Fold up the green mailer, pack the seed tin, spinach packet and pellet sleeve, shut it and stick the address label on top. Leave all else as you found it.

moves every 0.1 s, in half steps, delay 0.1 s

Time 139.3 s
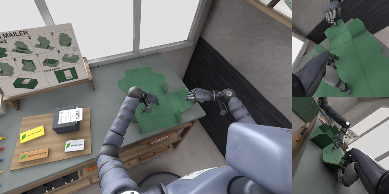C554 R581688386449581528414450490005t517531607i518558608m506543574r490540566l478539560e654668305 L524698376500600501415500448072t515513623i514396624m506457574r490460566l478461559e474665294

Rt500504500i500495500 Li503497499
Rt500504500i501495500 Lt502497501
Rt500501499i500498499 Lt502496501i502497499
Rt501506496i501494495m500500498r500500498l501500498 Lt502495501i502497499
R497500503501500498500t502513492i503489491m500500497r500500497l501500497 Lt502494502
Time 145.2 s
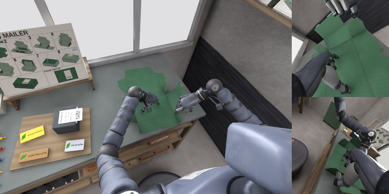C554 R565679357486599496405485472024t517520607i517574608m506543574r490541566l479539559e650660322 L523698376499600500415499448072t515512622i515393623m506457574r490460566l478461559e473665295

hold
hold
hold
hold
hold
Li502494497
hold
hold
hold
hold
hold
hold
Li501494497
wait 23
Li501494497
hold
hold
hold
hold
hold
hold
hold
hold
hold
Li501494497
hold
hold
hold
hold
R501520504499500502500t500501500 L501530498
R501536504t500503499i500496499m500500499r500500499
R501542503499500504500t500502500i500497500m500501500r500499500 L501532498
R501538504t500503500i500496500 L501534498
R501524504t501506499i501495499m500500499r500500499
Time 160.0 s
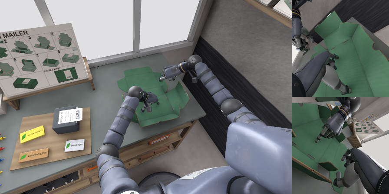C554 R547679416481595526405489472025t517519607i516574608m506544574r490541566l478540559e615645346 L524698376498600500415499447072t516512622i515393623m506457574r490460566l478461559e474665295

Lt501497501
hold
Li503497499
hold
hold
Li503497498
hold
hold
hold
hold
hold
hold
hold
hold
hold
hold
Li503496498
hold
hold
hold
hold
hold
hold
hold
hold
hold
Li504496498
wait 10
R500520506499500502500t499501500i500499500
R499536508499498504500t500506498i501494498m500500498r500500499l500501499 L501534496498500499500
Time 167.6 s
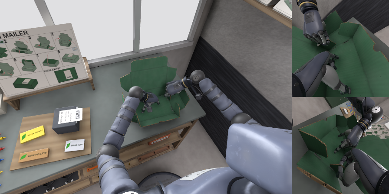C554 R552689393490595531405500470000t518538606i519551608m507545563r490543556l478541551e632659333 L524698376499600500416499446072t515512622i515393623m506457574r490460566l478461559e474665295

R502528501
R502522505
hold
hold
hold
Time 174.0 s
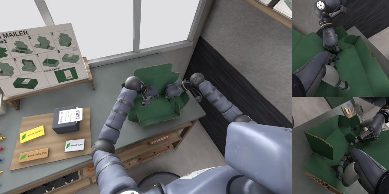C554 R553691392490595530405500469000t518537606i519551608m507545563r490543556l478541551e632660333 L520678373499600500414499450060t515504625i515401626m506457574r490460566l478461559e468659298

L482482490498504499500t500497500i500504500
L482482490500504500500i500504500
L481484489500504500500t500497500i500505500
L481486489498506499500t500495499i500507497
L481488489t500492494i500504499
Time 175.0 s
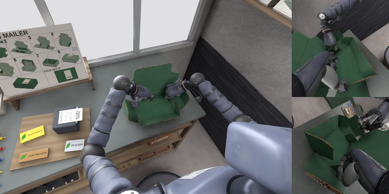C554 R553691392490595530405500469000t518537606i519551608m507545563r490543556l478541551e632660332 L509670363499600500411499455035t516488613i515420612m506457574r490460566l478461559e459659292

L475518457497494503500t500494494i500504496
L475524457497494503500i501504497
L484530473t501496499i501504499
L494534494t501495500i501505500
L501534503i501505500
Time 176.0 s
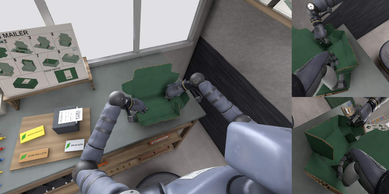C554 R553691392490595530405500470000t518537606i519551608m507545563r490543556l478541551e632660332 L504685354497600498412497452019t517477606i517430607m506457574r490459566l479460559e455665279

Lt501490497i502510496m501500497r500500497l500500498
Lt500498500i500502500m501500500r500500499l500501500
Lt501493498i501507498m501500498r500500498l500500499
Lt501500502i500502503m500500502r500500502l500500501
Ll500500501
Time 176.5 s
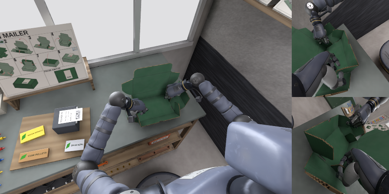C554 R553691392490595530405500470000t518537606i519551608m507545563r490543556l478541551e632660332 L505685354497600498412497452007t517469605i518438606m507457573r490460565l479461558e455665279

Lt500499501i500503502
Lt499496500i500505500
Lt500495500i501505500
Lt500496500i501505500
Lt500497500i500505500
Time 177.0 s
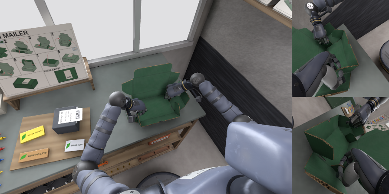C554 R553691392490595530405500470000t518537606i519551608m507545563r490543556l478541551e632660332 L505685354497600498412497452002t517467606i519443608m506457574r490460566l479461560e455665279

Lt500497500i500505500
Li500504500
Lt500497500
Lt500498498i501504497
Lt501490493i502511492m500500498r500500497l500500498
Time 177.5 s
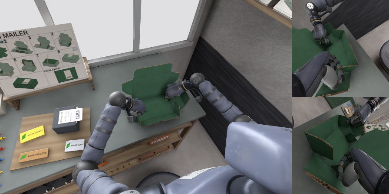C554 R553691392490595530405500470000t518537606i519551608m507545563r490543556l478541551e632660332 L505685354497600498412497452000t517463607i519447609m506457574r490460566l479461560e455665279

Lt502482488i504518486m500500497l501500497
Lt503480487i504519485m500500497r500500497
L499502504t503479487i504520485m500500497r500500497l501499497
L495504515i504520484m500500497r500500497
L491506526499500497500m500500497r500500497l500500498
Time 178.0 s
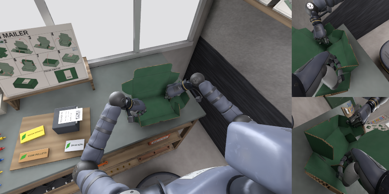C554 R553691392490595530405500470000t518537606i519551608m507545563r490543556l478541551e632660332 L504685355498600498412497452000t517463606i519449608m506457570r490460561l479460555e455665280

L489512532t504479486m500500497r500500497l500500498
L489518532499498497500
L489522530m500500497r500499497l500499498
L490524528498498499500
L493526525m500500497l500499498
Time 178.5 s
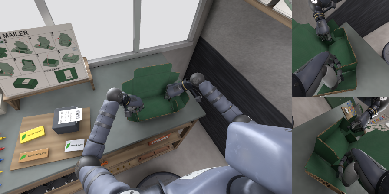C554 R553691392490595530405500470000t518537606i519551608m507545563r490543556l478541551e632660333 L501689363501600497412499452000t515462605i519449608m507457566r490459558l479460552e457663284

L495526520500498500500t506480487m500499498r499499499
L495528515
L496530511500498500500
L498522506m500499499r500499499l500499499
L499516502
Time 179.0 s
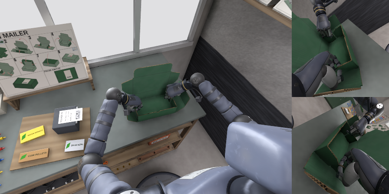C554 R553691392490595530405500470000t518537606i519551608m507545563r490543556l478541551e632660333 L500693366502600497413500451000t515462605i520449608m506455563r490458556l478458551e459664285

hold
hold
L501518504503488503500
Rt500516490i504484488 L500520506508478507500
Rt500506497i501494496 L499518504506484506500
Rt500499500i500501500
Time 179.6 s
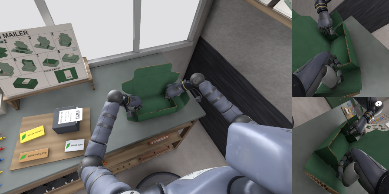C554 R553691392490595530405500470000t518537606i519551608m507545563r490543556l478541551e632660333 L501693367499600502418500443000t514463605i520449608m506455563r490458556l478458550e459665282

Rt501498500i500502500
Rt501496501i500503501
Rt500495501i499504501
Rt499489501i498515500m500499505r500498504l500500503 Lt508478487i504519485r500499500
Rt499491500m500500506r500499503l500499503
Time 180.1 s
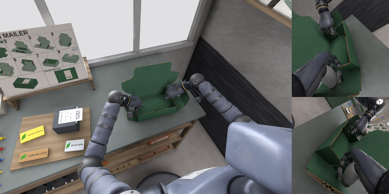C554 R553693392490595530405500470005t518531607i518558609m507544564r490543556l478541551e632660332 L501693367499600502418500443000t514463605i520449607m506455563r490458556l478458550e459665282

Rt500495499m499500506r500498507l501498506
Rt500499499m499500503r500500504l500499504
R499494504t500499500i500503500m499500503r500500504l500500503
R499452504m500500504r500500502l500500502
R501406504t499497500i499504499m500500505r500500502
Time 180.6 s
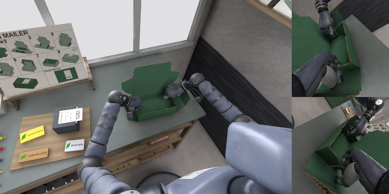C554 R553688392490595530405500470017t517525606i517569608m506544571r490541563l478540557e632659333 L501693367499600502418500443000t514463605i520449608m506455563r490457556l478458550e459665282

R505386504497502501500t499497500
R515390505494504504500t499496500i499503500r500499501l501500501
R550416509485514518500i500503500r500499501
R586446515476524532500t500496500i500504500 Lt509478487
R610480520480528538500t500497500r500500501l500499501
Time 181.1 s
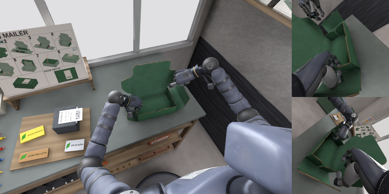C554 R563662393480596522403484481024t516520606i517574607m506544575r490540565l479540559e640652336 L501693367499600503418501443000t514463605i520449608m506455563r490457556l478458550e459666282

R615508524490530539500t499496500i499503500r500500501
R611532527504528536500i499502500
R601544527513526530500
R564534518511516517500t500499500i500501500
hold
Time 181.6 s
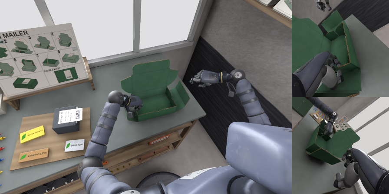C554 R590667399459586531410456501029t516516607i516577607m506544575r490540566l479539560e655660317 L501693367499600502418500443000t514463605i520449608m506455563r490457556l478458550e459666282

R498504506500502500500
Lt510478486
hold
hold
Rt501498504i500503506m500500504r500500501
Rt503491512i500512514m499501520r500498512l501499504
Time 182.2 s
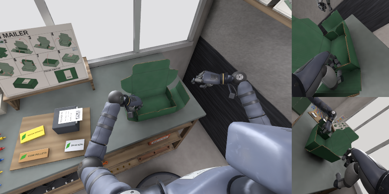C554 R590667400459585532410456502030t516516607i516578608m506544575r490540566l479539560e655660317 L501693367499600502418500443000t515463605i520449608m506455563r490457556l478458550e459665282

Rt500482516i502521516m498522541r498508537l501501526
Rt497476512i504523510m498555545r497539553l497524546
Rt499482505i505514503m499554529r497565542l492559539
R499502502t500489500m500537509r498551520l492562517
Rt500496499i502501500m500518500r501527501l497539498
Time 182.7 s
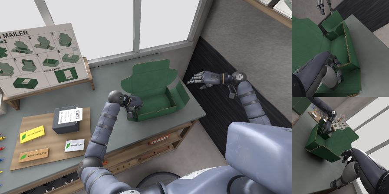C554 R589667400459585532410456502090t515492624i519605624m504588626r487573621l476561606e655660317 L501693367499600502418500443000t515463605i520449608m506455563r490457556l478458550e459665282

Rr501512497l500516494
hold
R497506503t499503501i500497501m500498500r500503499l500502499
R492518504t500503501
R488532504t500506501i500497501m500497500r500496500l500498501
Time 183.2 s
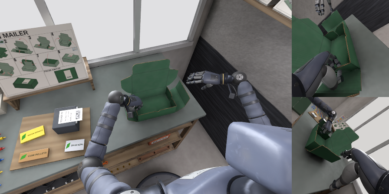C554 R589668400459585532410456502096t515488623i521605624m504606626r488605621l472603603e655660317 L501693367499600502418500443000t515463605i520449608m506455563r490457556l478458550e459665282

R488538504500498500500i500496501m500496500r500495500
R488540504t500506502m500499500r500494500l500496502
R486540504t500519502i500489502m500495500r500495500l500495502
R484536503t500503500i500496500l500498501
R477520500502500501500i500498499m500496500
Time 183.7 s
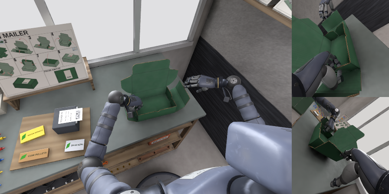C554 R586677400458585531410456501086t515499626i521598626m504601626r488598621l472599605e652663316 L501693367499600502418500443000t515463605i520449608m506455563r490457556l478458550e459665282

R466502494503498503500t500501500i500500499m500498500l500500501
R449490488504494508500t501521500i500490501m500494500
R434484487504494508500t501526499i500488501m500492499r500499500l500497501
R424488486505490510500t500511500i500494501m500495500
R421498485506488513500t499484499i500506499m500500499r500496500l500499501
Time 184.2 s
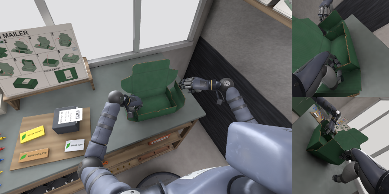C554 R573676397453582532413451496052t516521625i521585627m504591625r488596621l473594607e645668316 L501693367499600502418500443000t515463605i520449608m506455563r490457556l478458550e459665282

R422508487505488515500i500509498m500502500
R429516490505488515500t499489499i500504498m500497500r500493500l500498501
R450520493503490516500t500497499i500502498m500498500r500497500l500498501
R467518497500492517500t500501499i500498499m500496500r500496500l500496502
R479522499500494517500t500502500i500497500m500499500r500497500
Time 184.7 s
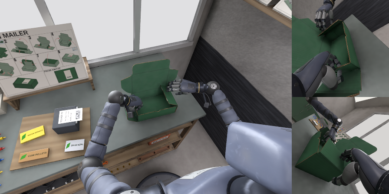C554 R555678393439573530421441485070t515505625i521590625m504589625r488590621l473592608e635672316 L501693367499600502418500443000t515463605i520449608m506455563r490457556l478458550e459665282

R483528500499498515500t501512500i500491501m500496500r500495500l500495501
R485530499499498508500t501525498i500484500m500492499
R489526500502496501500t501527496i500483499m500491499r500495500l500496500
R493518502505498493500t501514498i500490500m500495500r500495500l500496500
R489512500507502486500i500491500m500494501r500489500l500490500
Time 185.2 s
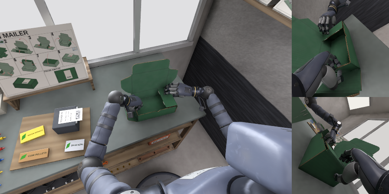C554 R551685393431567529428434481044t513520623i520578625m504580624r488584621l473585609e629675314 L501693367499600502418500443000t515463605i520449608m506455563r490457556l478458550e459665282

R489510500510502482500t504501500i500496500m500498500
R490512499510502482500t504499501i500498500m500499500
R492514499512504483500
R494518500513504481500i501500500
R496520501512504479500t503502500
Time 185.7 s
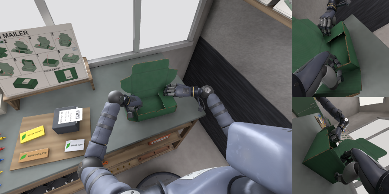C554 R550686392443573539418448477043t515519624i520576625m504578625r488574621l473576610e632674314 L500693367499600502418500443000t515463605i520449608m506455563r490457556l478458550e459665282

R497518501512504479500t502506499i501496500m500496500r500499500l500499500
R500516500514504479500i500495500r500497500l500497500 Lt511477486i504518486
R500516500514504479500i500495500r500496500l500496500
R500516500514504479500t501504500i500495500m500497500r500496500l500496500
R502516501514502479500t501504500i500494500
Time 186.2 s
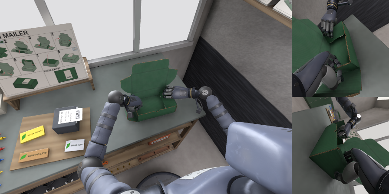C554 R551689393457576549410465475037t516523623i520575625m504574625r488571621l472573610e634674314 L500693367499600502418500443000t515463605i520449608m506455563r490457556l478458550e459665282

R503514503513502481500t501505499i500494499m500497500r500498500l500498500
R503512503515502482500t501507499i500493499m500497500r500497500l500497500
R506510502514502484500t500507499i500493499m500496500
R506510502514502486500t500507499i501493499r500498500l500497500
R506512502515502488500t500507499i501491499m500496500r500498500
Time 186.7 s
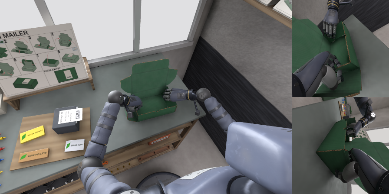C554 R552691393472574561405486473025t516530623i520570625m504569625r488567621l472569610e637673313 L500693367499600502418500443000t515463605i520449608m506455563r490457556l478458550e459665282

R506512502515502493500t500508498i501490498m500496499r500497500l500497500
R505512504508502494500t500508498i500489498m500496499l500497500
R505510504t501509497i500488497m500495499r500497500l500497500
Rt501510497i500487497
Rt502511497i500487497m500495499r500498500l500498500
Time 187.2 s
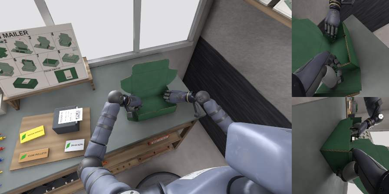C554 R553692393476569568404492473018t516534622i521567625m504566625r488563622l472565610e637674311 L500693367499600502418500443000t515463605i520449608m506455563r490457556l478458550e459665282

Rt502512497i500486497r500497499
Rt502514495i500486496m500495498
Rt503515495i500485496m500494498r500497499l500498500
Rt503517494i499484495m500493498
Rt503517494i499483495
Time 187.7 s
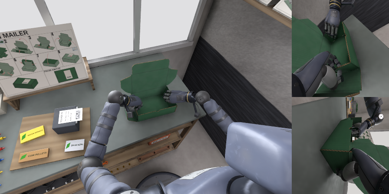C554 R553692393476569568404493473015t515535622i521566625m504564625r488562621l472562610e638674311 L500693367499600502418500443000t515463605i520449608m506455563r490457556l478458550e459665282

Rt504519493r500497499
hold
Rt504521492i500483495m501493498
R502510505t505522491i500481494m501491497l500499500
R502522505t505524490i500480493r500496499
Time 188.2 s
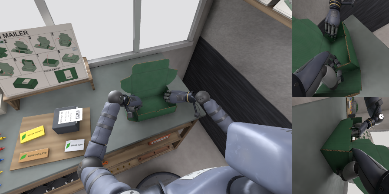C554 R553692393476569568404493473014t515535623i520565625m504564625r488562621l472561610e638674311 L500693367499600502418500443000t515463605i520449608m506455563r490457556l478458550e459665282

R503538503
R501548503498500499500t506525489i500481493m500491497l501498500
R501554503t505525489i500484494l501497499
R501554503i500486495r501496499
R499550502t507526488i499487495
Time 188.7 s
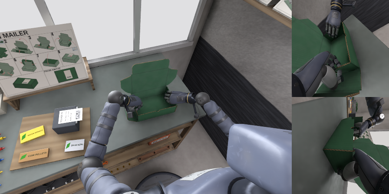C554 R553693393476568569404492475004t511538621i521556623m504558624r487560621l472561610e637674310 L500693367499600502418501443000t515463606i519449608m506455563r490457556l478458550e459665283

R499532504t508527487m500495497 L499518502
R499514504i499487494m500494497
R499510504t508528486i499486493r500496499
Rt508529485i499485493 L499518502
hold
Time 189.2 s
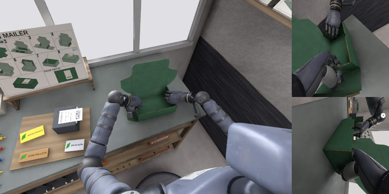C554 R553693393477570568404494474003t511539621i521556624m504558624r488560621l472561609e638674311 L500693367499600502418500443000t515463606i520449608m506455563r490457556l478458550e459665282

hold
R498520506t506523490i499489495m501495498
R495528509499496502500t506518493i499491497m500497499r500497499l501498500
R495540509t506514495i499493497m500498499
R497552508t505512496i500495498m500499499r500498499
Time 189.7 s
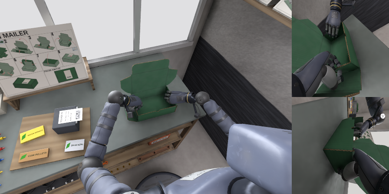C554 R553694393476569568404493473004t511538621i521556624m504558624r487560621l472561609e638674311 L500693367499600502418500443000t515463606i519449608m506455563r490457556l478458550e459665282

R499562508t505511497i500496499m500499500
R500568506t505510497i500497499
Rt506510497i500498499m500500501
R499508510498500499500m500501500r501500500 L499508510498500499500 B500500500
hold
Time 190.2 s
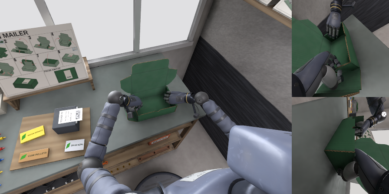C554 R553695393478572566403493475006t510536622i521556623m504558624r487559621l472560610e637674312 L500693367499600503418501443000t515463606i519449608m507455563r490457556l478458550e459665282

Rt505511497i500495499m500498499
L501508498
hold
Rl500498499
R500512500505496504500t504511497i499497499m500499500
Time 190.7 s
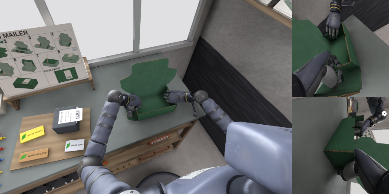C554 R552695394477572566404493475006t512536622i521555624m504558624r488560621l473560609e637673313 L500693368499600503418501443000t516463606i519449608m507455563r490457556l478458550e459665283

R501514503507494505500
R501516503508494503500t503511497l500499500
Ri500497499
R504518501t502512497
Rt501511497
hold
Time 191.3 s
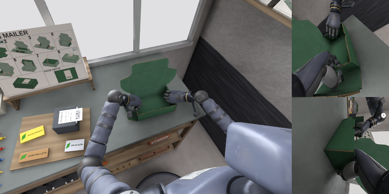C554 R552695395476570567404493473006t512536623i521555624m504558624r488559621l473560609e637673313 L500693368499600503418501443000t516463606i519449608m507455563r490457556l478458550e459665283

R501528503
R501542503l499499500
R503554503506494502500t504511497l500499500
R503564503
R505568504l500498499
R505566504506494502500
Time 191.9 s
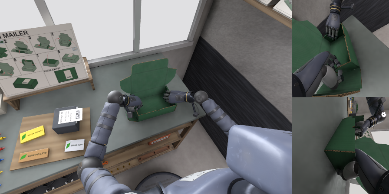C554 R552695395476570567404492473006t512536623i521555624m504558624r488559621l472560610e637673313 L500693367499600503418501443000t516463606i519449608m507455563r490457556l478458550e459665283

R500508511498500499500 L500508511498500499500
Rl501499500
Ri500495499m500497500l501499500 L500506506
Rt504511497r499500500l500499500
hold
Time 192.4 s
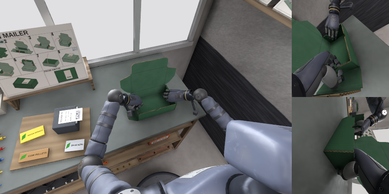C554 R552695396477573565404493474006t512536623i521556624m504558625r488560621l472561609e636672315 L500693368500600502417501444000t517463606i519449608m507455563r490457556l478458550e459665283

R500510500505498504500
R502512501509492503500t504512496r500499500
R501514503513490505500
hold
R504516501l500499500
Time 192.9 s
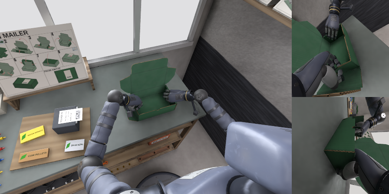C554 R552695396474570567405493470006t514535624i521555624m504557625r487559621l472560609e637672315 L500693368500600502417501444000t517463606i519449608m507455563r490457556l478458550e459665283

Rr500499500
hold
Lt507485491i503513491
Lt502496498i501503498
Lt500501500i500499500
Lt500503500i500498500
Lt500504501i499496501
Rl500499500 Lt500506501i499493500m500500501r500501501l500500501
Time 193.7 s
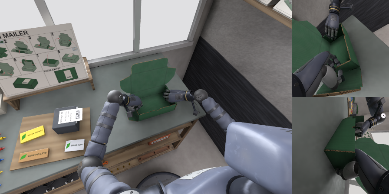C554 R552695396474570567405493470006t514535624i521555625m504557625r487559621l472559609e637672315 L500693368500600502418501443000t517465606i519447608m507455563r490457556l478458550e459665283

Lt500512501i498485500m500501505r500502503l501503503
Rt502512496 Lt500508500m500501506r500503504l500502505
Rl500498500 Lt501506500m500500506r500501506l501502509
Lm500500506r500501504l500501506
L501490503t500503500i499497500m500499506
